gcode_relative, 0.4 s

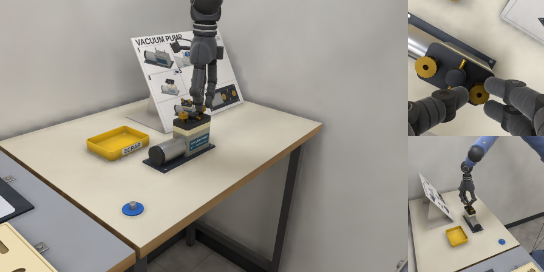R 801 -154 133, 1 0 -100, 66 -75 1, 17, tips 0 -20 176, 15 19 178, -15 21 178. Base. Camera 71 351 444, 74 -53 -42, -56 -83 5

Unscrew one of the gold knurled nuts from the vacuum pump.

G91 G1 X2.8 Y0.4 Z1.6 A0.2 B0.0 C-43.3 S23.0
M100 (thumb) 0.0 -2.1 -0.1
M100 (index) 0.0 3.2 0.3
M100 (middle) 0.0 1.7 0.2
